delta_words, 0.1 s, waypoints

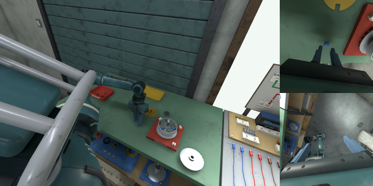R 207 311 -128, 0 100 0, 17 0 -98, 110. L 13 588 544, 0 98 -22, 80 -14 -59, 27. Base. Camera 633, 3 58 81, 100 -4 0

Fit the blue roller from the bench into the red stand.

R up 1 L right 1 up 1 tipaway 5 cw 8 tipright 1 B500499501
